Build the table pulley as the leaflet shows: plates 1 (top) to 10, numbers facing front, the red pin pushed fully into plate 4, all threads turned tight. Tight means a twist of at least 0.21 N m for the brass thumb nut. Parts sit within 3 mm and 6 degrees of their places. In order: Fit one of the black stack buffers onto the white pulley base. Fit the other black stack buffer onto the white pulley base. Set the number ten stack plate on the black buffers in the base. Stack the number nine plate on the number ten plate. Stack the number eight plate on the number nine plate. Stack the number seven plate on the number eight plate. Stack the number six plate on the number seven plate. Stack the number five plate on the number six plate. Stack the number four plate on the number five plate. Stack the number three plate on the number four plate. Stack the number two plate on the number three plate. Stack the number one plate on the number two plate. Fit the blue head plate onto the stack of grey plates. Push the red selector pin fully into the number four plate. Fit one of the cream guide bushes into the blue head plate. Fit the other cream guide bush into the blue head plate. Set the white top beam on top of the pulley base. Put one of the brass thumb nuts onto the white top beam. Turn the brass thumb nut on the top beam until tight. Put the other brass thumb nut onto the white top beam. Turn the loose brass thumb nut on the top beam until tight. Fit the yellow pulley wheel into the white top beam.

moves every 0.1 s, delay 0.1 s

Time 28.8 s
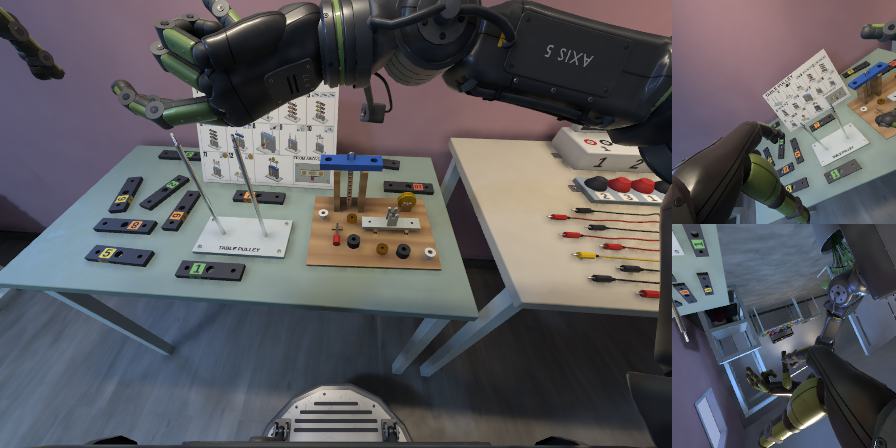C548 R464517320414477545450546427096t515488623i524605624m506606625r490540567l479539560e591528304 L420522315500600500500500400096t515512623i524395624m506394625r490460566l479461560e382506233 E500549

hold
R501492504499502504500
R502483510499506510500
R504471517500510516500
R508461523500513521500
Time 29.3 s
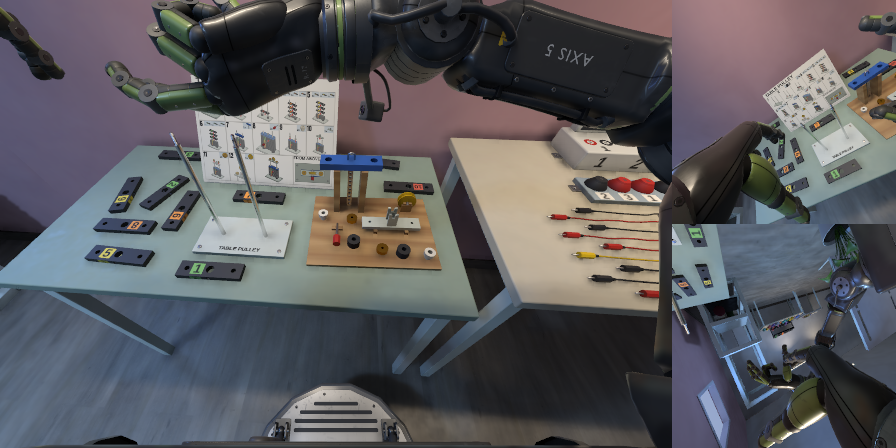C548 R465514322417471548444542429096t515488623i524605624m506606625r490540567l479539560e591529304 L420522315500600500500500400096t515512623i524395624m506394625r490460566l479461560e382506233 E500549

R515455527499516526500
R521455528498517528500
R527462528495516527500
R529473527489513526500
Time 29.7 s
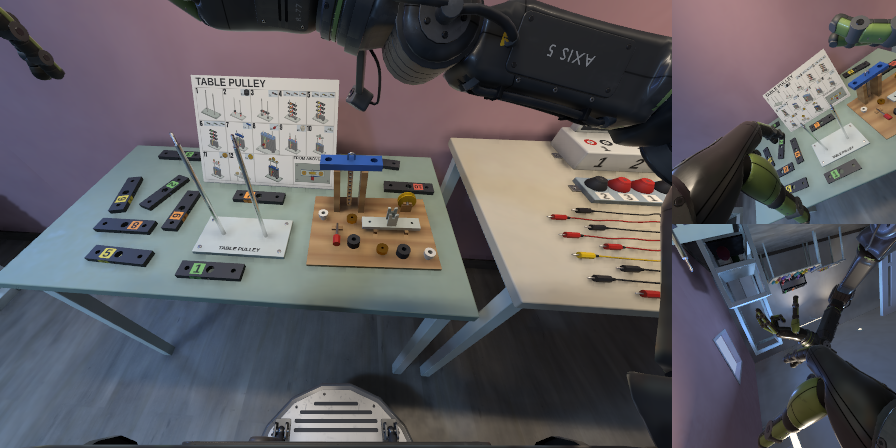C548 R473493336450445567416511446096t515488623i524605624m506606625r490540567l479539560e591529304 L420522315500600500500500400096t515512623i524395624m506394625r490460566l479461560e382506233 E500549

R525497525474505524500
R520520525461497523500
R517533524456494523500e505521503
R517538522455495523500e505521502
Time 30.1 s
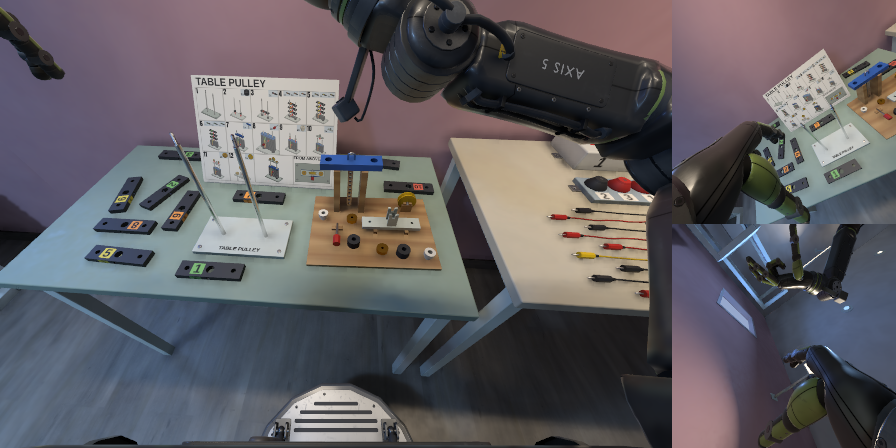C548 R483495348470467590419460458096t515488623i524605624m506606625r490540567l479539560e593537305 L420522315500600500500500400096t515512623i524395624m506394625r490460566l479461560e382506233 E500549

R517543519455497524500e503526503
R518547517456499524500e503527502
R519550514456502525500e503527501
R520553511457505525500e502528500
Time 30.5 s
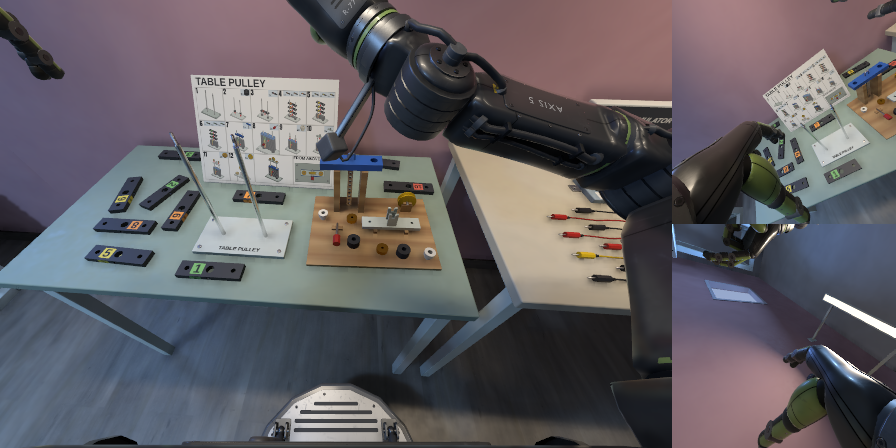C548 R490517357469520593443418499096t515488623i524605624m506606625r490540567l479539560e594548306 L420522315500600500500500400096t515512623i524395624m506394625r490460566l479461560e382506233 E500549

R521557507457508525500e502528499
R523559503458511525500e500528498
R525561497458514524500e500530497
R526563491458518523500e501530496
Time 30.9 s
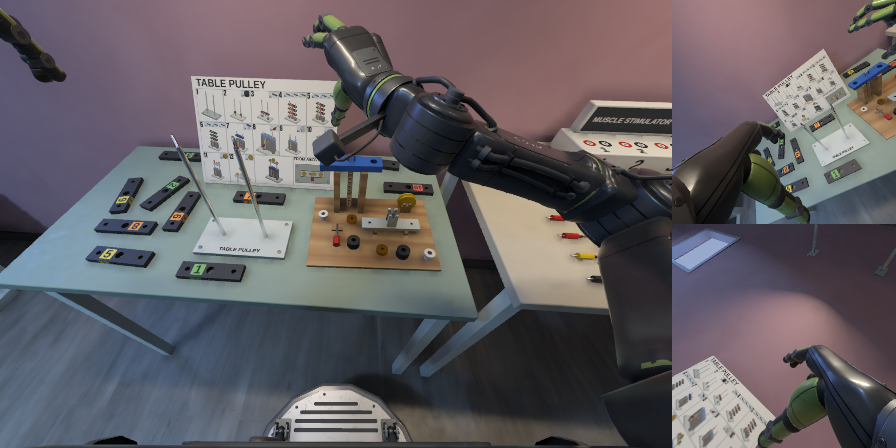C548 R499544358464561570480421559096t515488623i524605624m506606625r490540567l479539560e595561305 L420523315500600500500500400096t515512623i524395624m506394625r490460566l479461560e382507233 E500549

R529563484459522521500e500527495
R530563479462524518500e500527493
R531559475465526514500e500526493
R530550473469525511500e499521493
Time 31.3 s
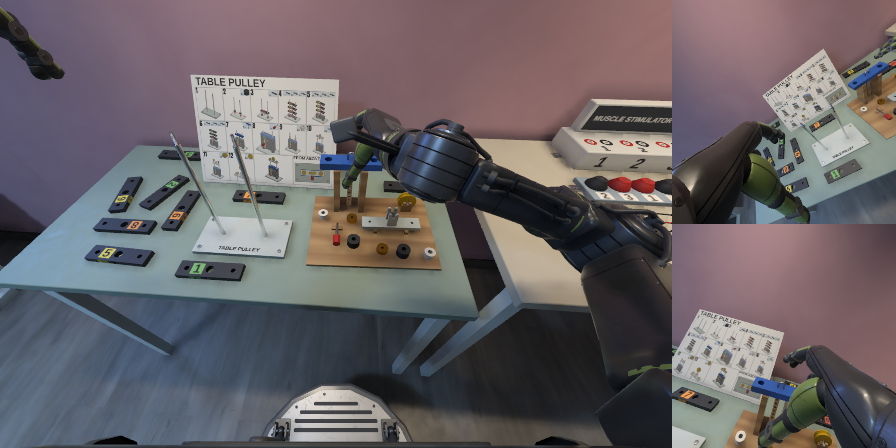C548 R511573350459582539524469592096t515488623i524605624m506606625r490540567l479539560e596574302 L420522315500600500500500400096t515512623i524395624m506394625r490460566l479461560e382506233 E500549

R524537477477520507500e500516494
R517523483486514503500e501505497
R508510492493507500500e501498500
R503502498
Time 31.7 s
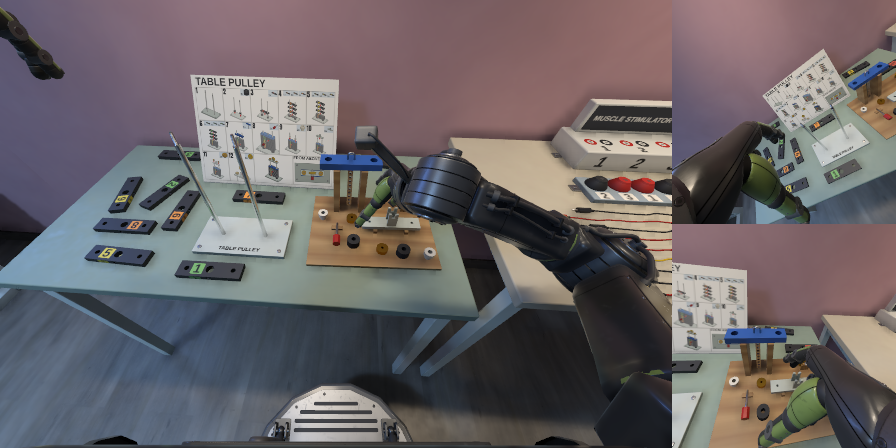C548 R520587340459588525549498587096t515488623i524605624m506606625r490540567l479539560e597578300 L420522315500600500500500400096t515512623i524395624m506394625r490460566l479461560e382506233 E500549

hold
hold
hold
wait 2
L499499499
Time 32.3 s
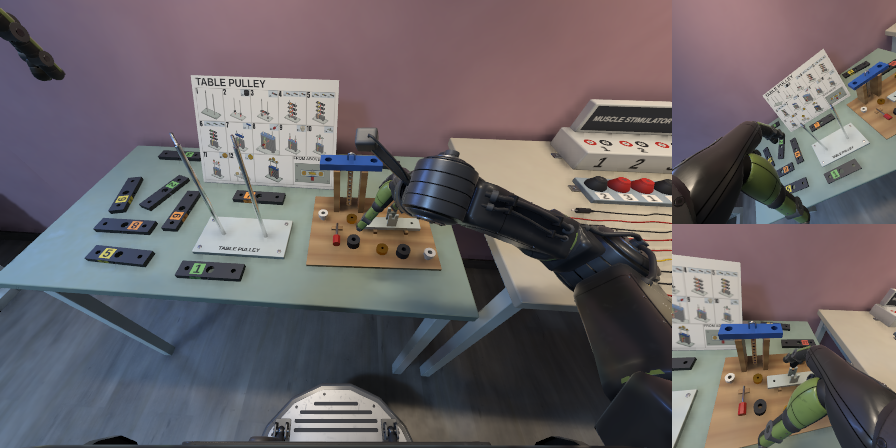C548 R520588340460589523550500586096t515488623i524605624m506606625r490540567l479539560e596577300 L420523315500600500500500400096t515512623i524395624m506394625r490460566l479461560e382506233 E500549

L496501498
L492502497500499501500e499503493
L489504495e500503489
L486505494501499502500e498505488
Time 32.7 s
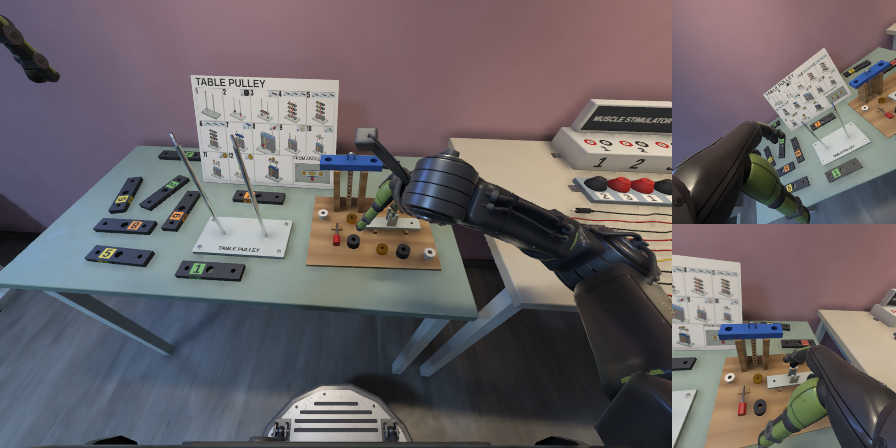C548 R520588340460589523550500586096t515488623i524605624m506606625r490540567l479539560e597577300 L418523315499600500501500400096t515512623i524395624m506394625r490460566l479461560e381507232 E500549

L483507493e496508487
L481509492500499501500e496509486
L479511491500499501500e496511485
L478513490500499501500e496513484
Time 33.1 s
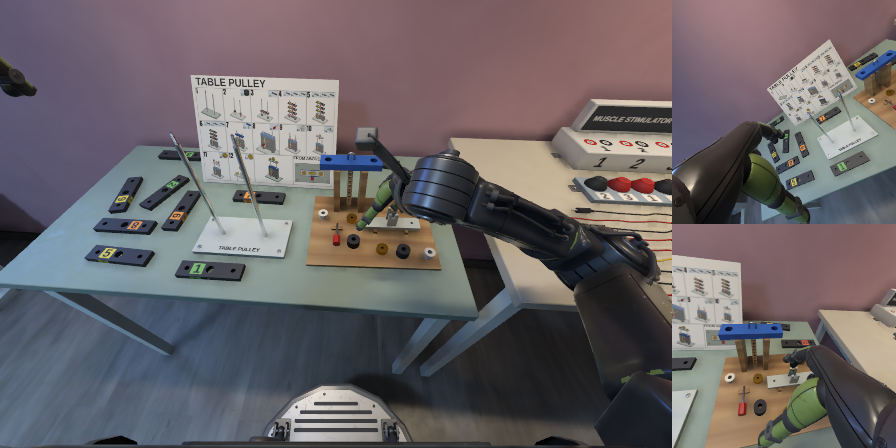C548 R520588340460589523550500586096t515488623i524605624m506606625r490540567l479539560e596577300 L410527312498600501502501400096t515512623i524395624m506394625r490460566l479461560e380511226 E500549

L478515490e495515484
L479518490499500501500e495517485
L480521490499501501500e495519485
L482523490499503500500e495521486
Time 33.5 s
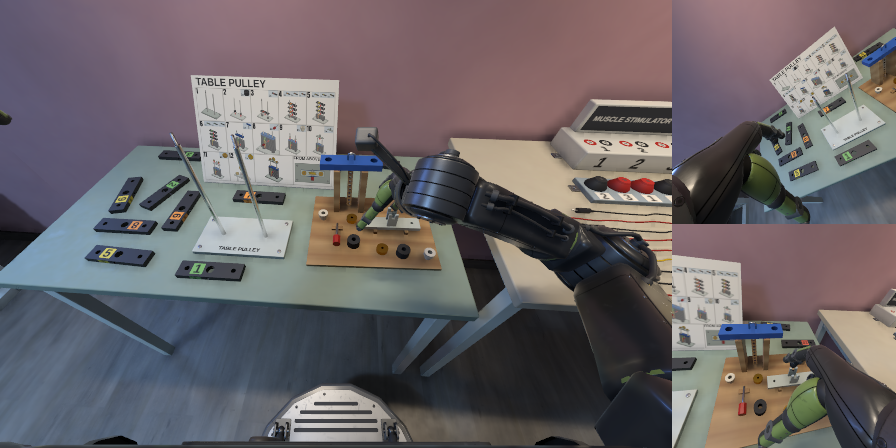C548 R520588340460589523550500586096t515488623i524605624m506606625r490540567l479539560e597577300 L399535307497600500503500400096t515512623i524395624m506394625r490460566l479461560e377520218 E500549

L485524491499504500500e494522487
L489526492499504499500e494523490
L492527494499505499500e495523491
L495528495499507499500e495525494
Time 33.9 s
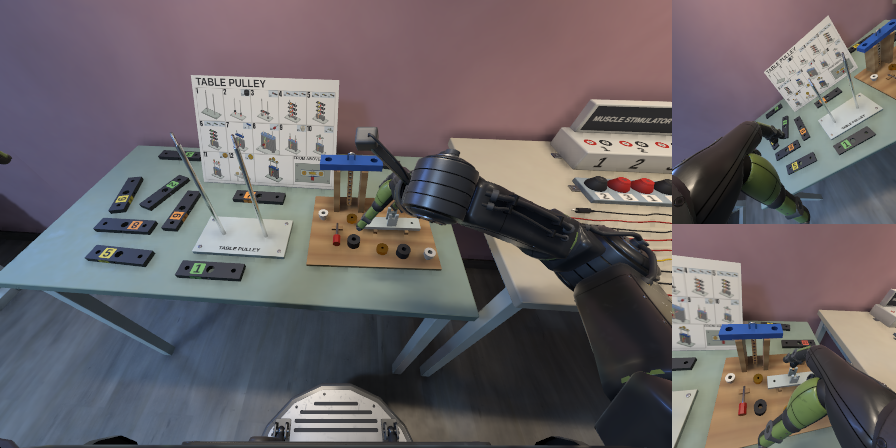C548 R520588340460589523550500586096t515488623i524605624m506606625r490540567l479539560e597577300 L393546304499600500497500400096t515512623i524395624m506394625r490460566l479461560e374530213 E500549

L498528497499508499500e495524498
L502527498499508499500e495524500
L505526500499508500500e495523501
L508524501500509500500e496521502
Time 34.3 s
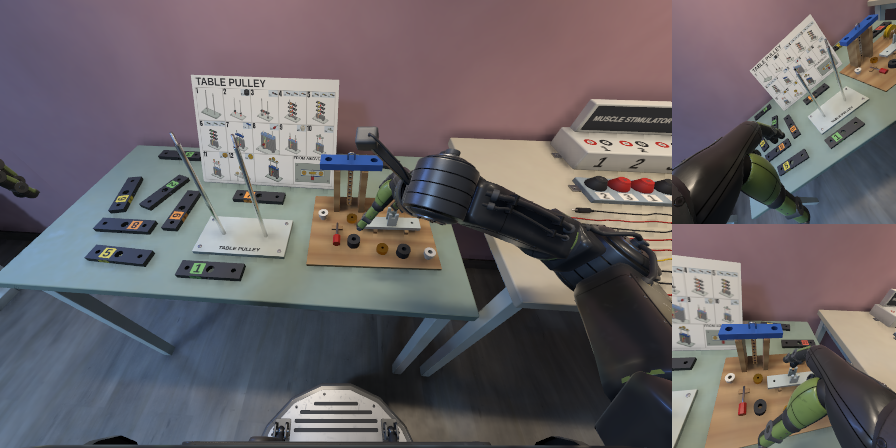C548 R520587340460589523550500586096t515488623i524605624m506606625r490540567l479539560e597577300 L392559302500600498486499401096t515512623i524395624m506394625r490460566l479461560e372540212 E500549

L509522502500509499500e496521504
L510519502500509500500e496520505
L511517503500509500500e497515506
L512515503501509500500e498512505
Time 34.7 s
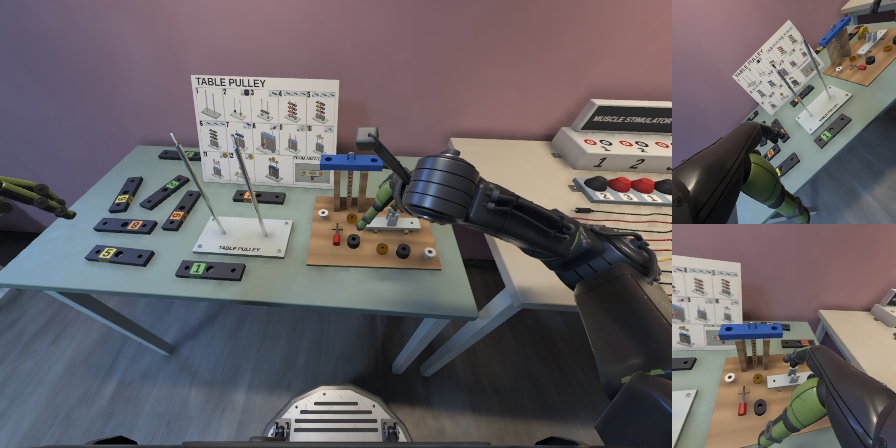C548 R520588340460589523550500586096t515488623i524605624m506606625r490540567l479539560e597577300 L395568303501600499474499404096t515512623i524395624m506394625r490460566l479461560e371547214 E500549

Re499501500 L512513503501508500500e498512505
L510510502501507500500e497509505
Re499500500 L508508502501506501500e499508504
L507506501500504501500e499507504
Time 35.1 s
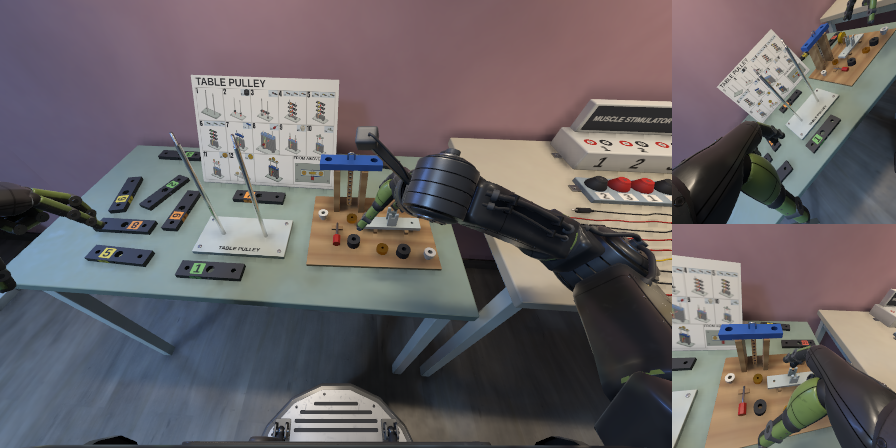C548 R520587340460589523550500586096t515488623i524605624m506606625r490540567l479539560e596578300 L400574304501600500461500408096t515512623i524395624m506394625r490460566l479461560e370553216 E500549

L506503501500503500500e499504502
L504502501e500502501
L502500500500501500500
L501499500
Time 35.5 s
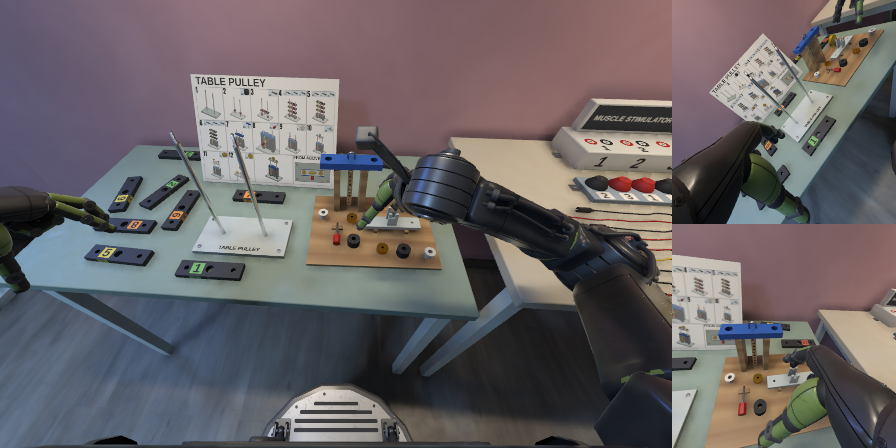C548 R520588340460589523550500586096t515488623i524605624m506606625r490540567l479539560e596578300 L401576305500600500457500410096t515512623i524395624m506394625r490460566l479461560e370554217 E500549

hold
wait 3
L501498500
L502498500
hold
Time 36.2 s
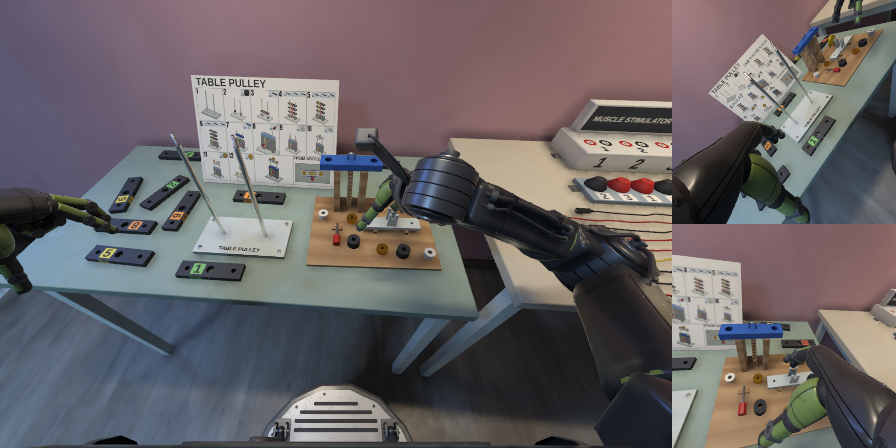C548 R520588340460589523550500586096t515488623i524605624m506606625r490540567l479539560e597578300 L401576305500600500457500410096t515512623i524395624m506394625r490460566l479461560e370554217 E500549

hold
hold
R501506500t500509501i500488501m500491500
R500515500t500512501i500485501m500488500
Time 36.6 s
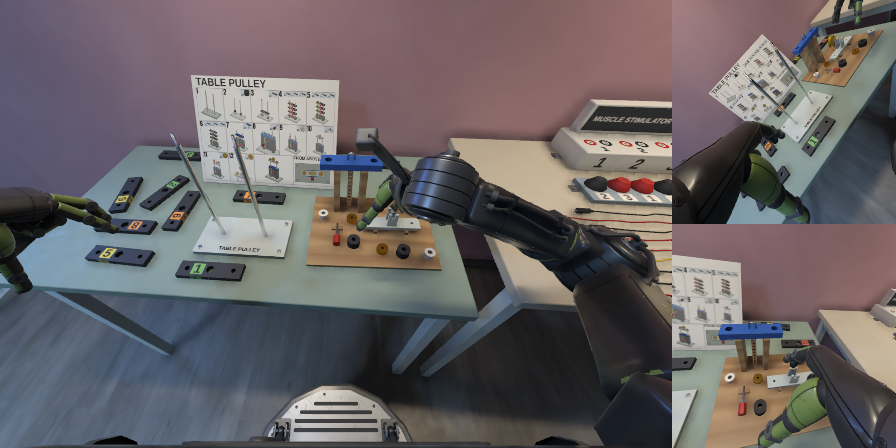C548 R520589340460589524550500586096t515489624i524603625m506605625r490540567l479539560e597578300 L402576305500600500457500410096t515512623i524395624m506394625r490460566l479461560e370554218 E500549

R500526500500500501500t500513501i500487500m500488500
R500532500t500512500i500489500m500488500e507514489
R501527500t500513500i500488500m500488500
R501519500t500512500i500488500m500488500
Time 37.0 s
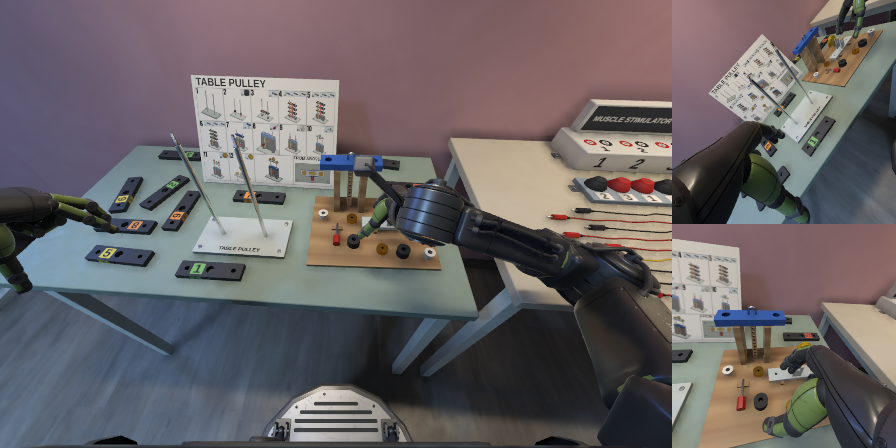C548 R520600340459588523550500586065t515506624i524585626m506588625r490540567l479539560e599584296 L402576305500600500457500410096t515512623i524395624m506394625r490460566l479461560e370554218 E500549

R501509500t500510500i500495500m500489500
Rt500504500i500497500m500495500
Rt500503500m501496500
Ri500497500l500500499
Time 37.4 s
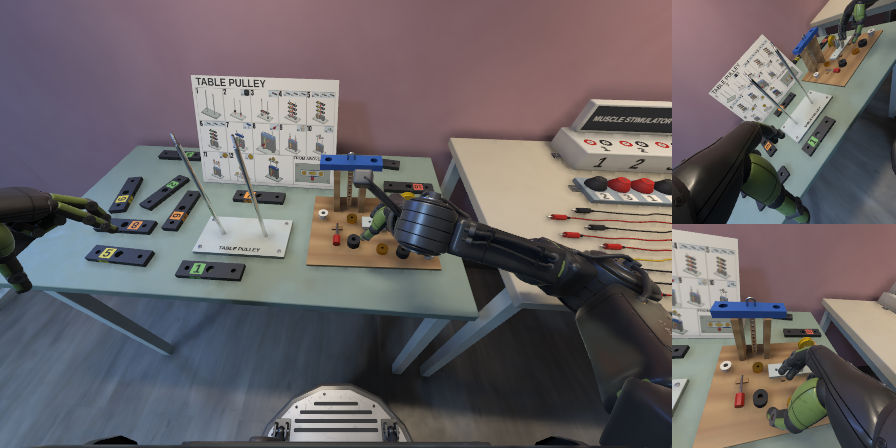C548 R520603340459588524550500586048t515515624i524578625m506578625r490540567l479539560e599585295 L402576305500600500457500410096t515512623i524395624m506394625r490460566l479461560e370554218 E500549

Ri500499500m500499500 B501501499
Rt500505499i500497499m500497499r500500499 B505509494
Rt500501500i500501500m499500500 B512521486
B517531479
Rm500501500 B518533478
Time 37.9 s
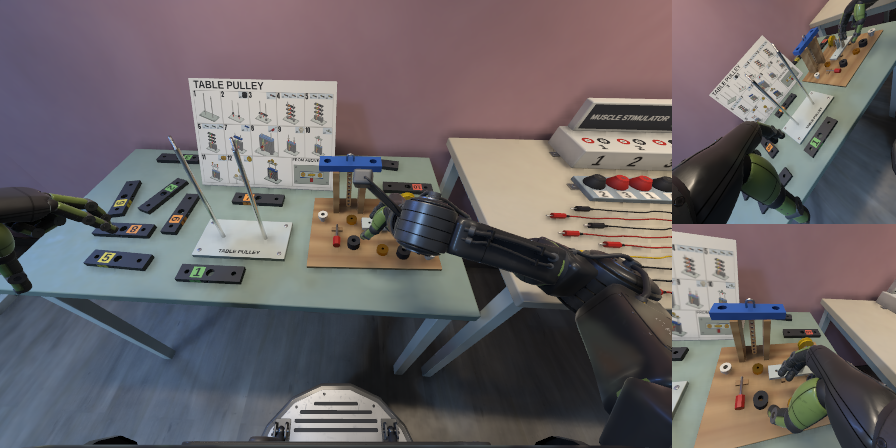C548 R519603340459588524550500586043t515518624i524575625m506576625r490540566l479539559e597585296 L401575305499600500457500410096t515512623i524395624m506394625r490460566l479461560e368554219 E500549

R497500502t500499500 B514525483
hold
L507495497
hold
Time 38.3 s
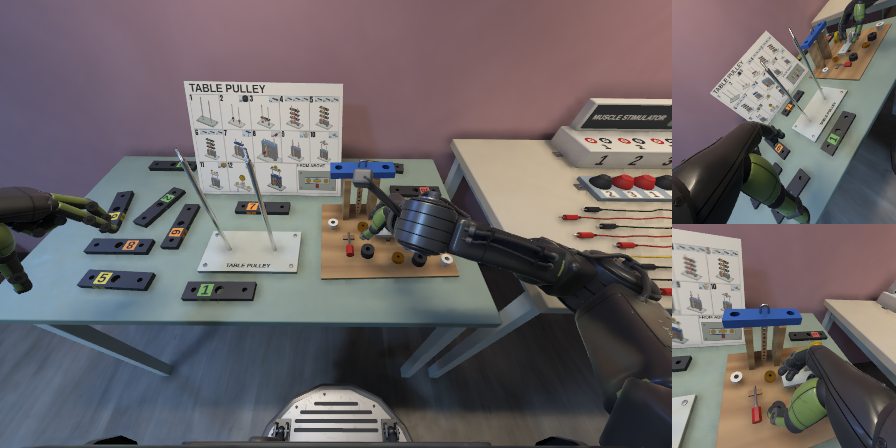C549 R521603340460589523550500586046t515516624i524577625m506577625r490540566l479539559e602585293 L403577305501600499457500410096t515512623i524395624m506394625r490460566l479461560e372554216 E500549

hold
hold
hold
hold
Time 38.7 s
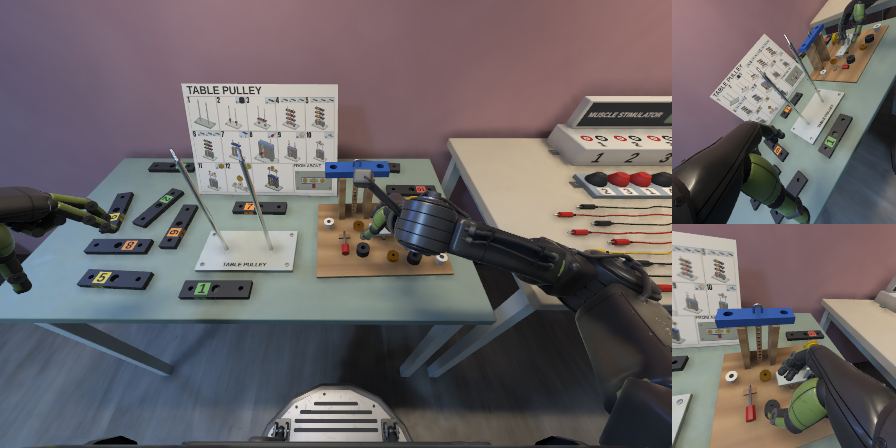C548 R520603340459588524550500586046t515516624i524577625m506577625r490540566l479539559e599585295 L401576305500600500457500410096t515512623i524395624m506394625r490460566l479461560e370554218 E500549

hold
hold
hold
R500506500
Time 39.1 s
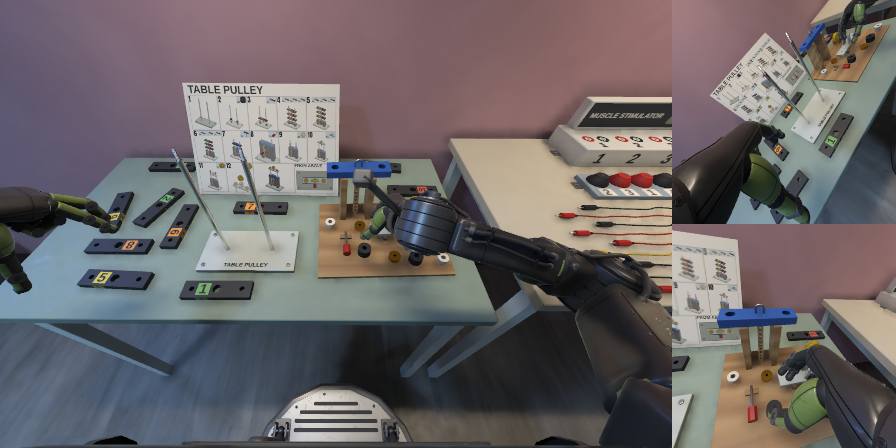C548 R520603340459588524550500586046t515516624i524577625m506577625r490540566l479539559e599585295 L402576305500600500457500410096t515512623i524395624m506394625r490460566l479461560e370554218 E500549

R499515500
R499524500
R500527501
R500522500
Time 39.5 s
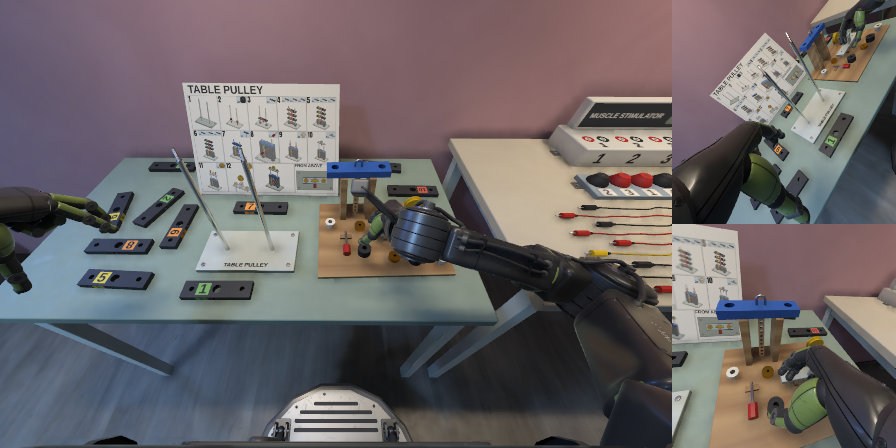C548 R519610340459588523550500586046t515516624i524577625m506577625r490540566l479539559e600589292 L402576305500600500457500410096t515512623i524395624m506394625r490460566l479461560e370554218 E500549

R500514500
R501506500
hold
hold
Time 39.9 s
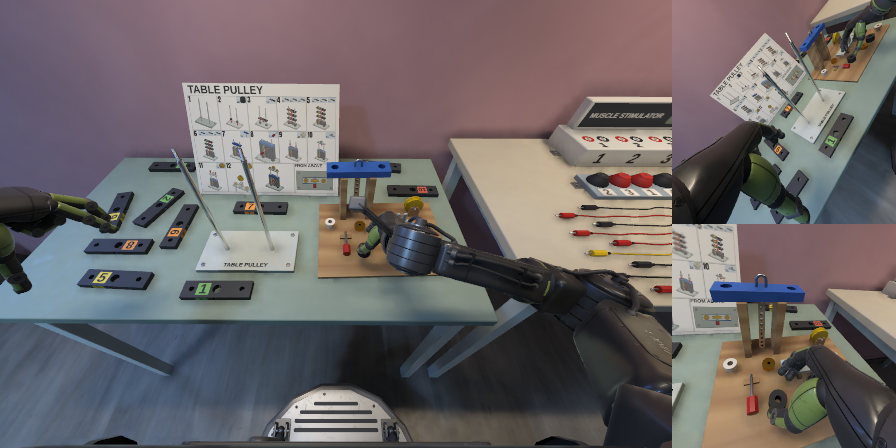C548 R519616340459588524550500586046t515516624i524577625m506577625r490540566l479539559e600591290 L401576305500600500457500410096t515512623i524395624m506394625r490460566l479461560e370554218 E500549

hold
R500504499
R500509498
R500513498e501503497
R501515499t500505500i500495500m500496500e501503497
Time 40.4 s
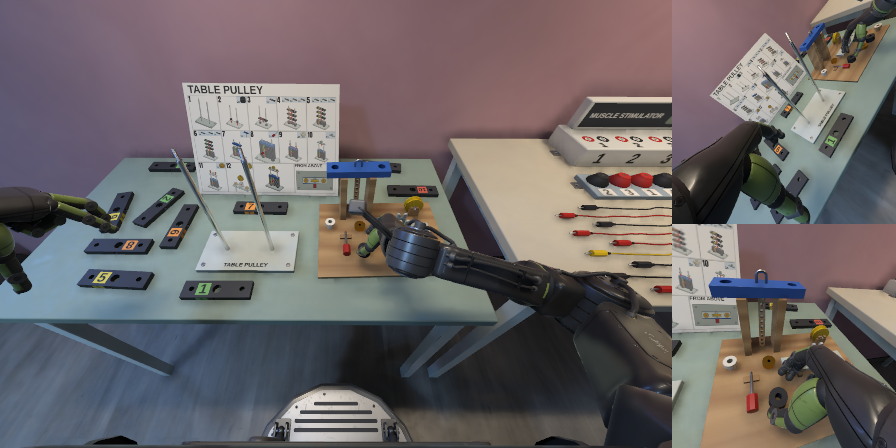C548 R519618340459588523550500586046t515516624i524577625m506577625r490540566l479539559e600592289 L401576305500600500457500410096t515512623i524395624m506394625r490460566l479461560e370554218 E500549

R501513499
R501509500t500505500i500495500m500496500
R501504500t500504500i500495500m500496500
Rt500504500i500495500m500496500
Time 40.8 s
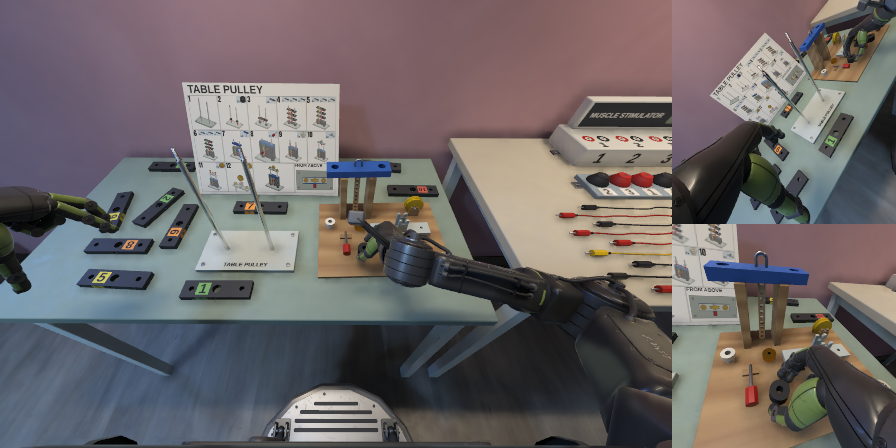C548 R519623339459588524550500586037t515521624i524573625m506573625r490540566l479539559e600593288 L401576305500600500457500410096t515512623i524395624m506394625r490460566l479461560e370554218 E500549

Rt500504500i500495500m500496500
Rt500504500i500495500m500496500
Rt500504500i500495500m500496500
Rt500499500i500499500m500496501
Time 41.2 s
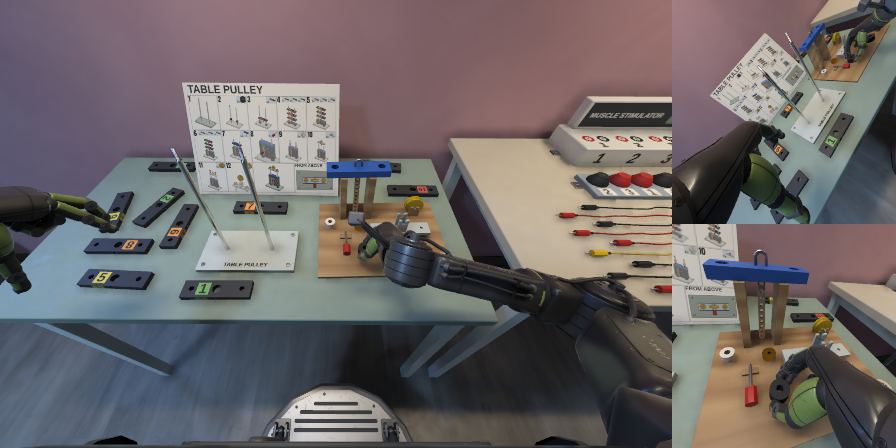C548 R519623340459588524550500586028t515525624i524567626m506569625r490540566l479539559e600593288 L401576305500600500457500410096t515512623i524395624m506394625r490460566l479461560e370554218 E500549

Rm500496501
Rm500495500
R500500500m500494500
R500496500t500505499i500497499m500498499
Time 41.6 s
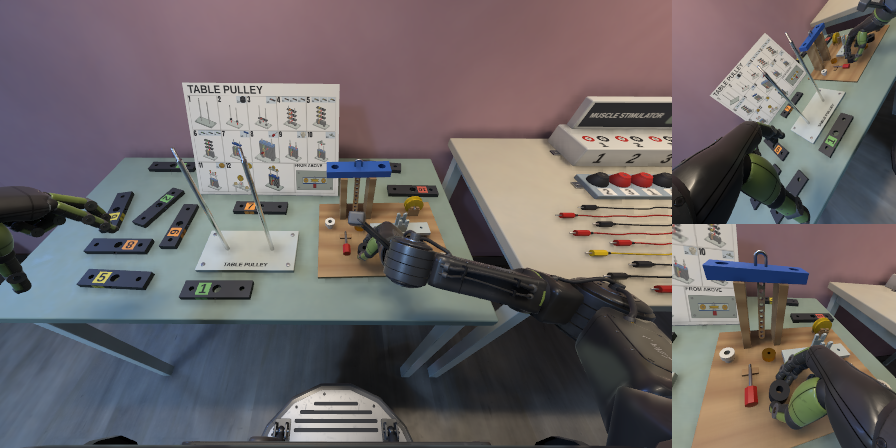C548 R519623340459588524550500586028t515523625i524567626m507565626r490540566l479539559e600593288 L401576305500600500457500410096t515512623i524395624m506394625r490460566l479461560e370554218 E500549

R500489500t501512497i499494498m499497498r500501498l500501499
R496476501500497500500t501518496i499492498m499495497r500500497l501500497
R491463501500494500500t501514497i499494499l501501497
R482452502500490500500t501512498r500500497e490478522
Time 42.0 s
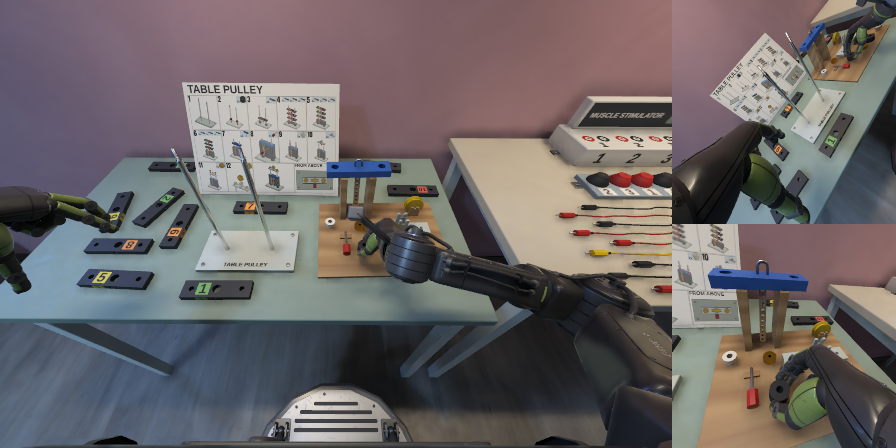C548 R518618340459588523549500587025t515525624i524565625m506564625r490540564l479539558e600592290 L401576305500600500457500410096t515512623i524395624m506394625r490460566l479461560e370554218 E500549

R474445504500485500500r500500497l501500498e485472527
R471443504500483500500l500500498e481469527
R470442504500482500500t501513497i499493498r500500497l500500498e480469525
R470441504500482500500t501512497i499494498l500500498e479468523
